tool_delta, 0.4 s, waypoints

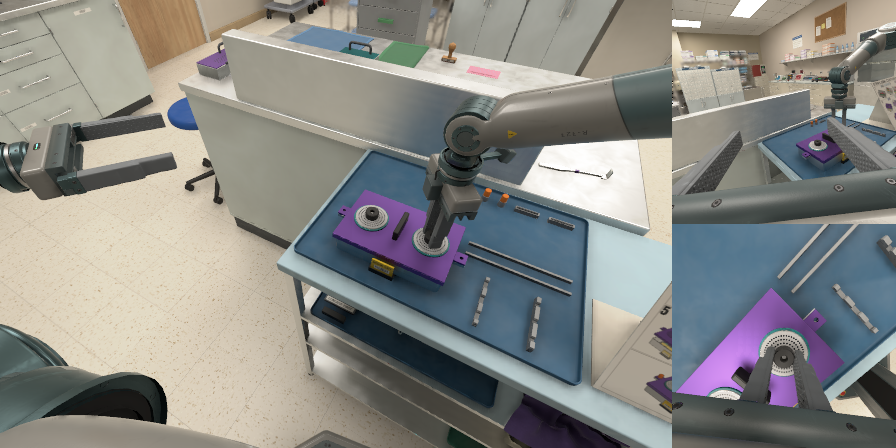R 204 515 414, 0 100 0, 11 0 -99, 29. L -284 295 436, 89 7 46, 46 -4 -89, 128. Base. Camera 600, 0 76 66, 100 0 0

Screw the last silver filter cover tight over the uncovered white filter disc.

R500500501500500542511 L500500500500500500500 B500500500
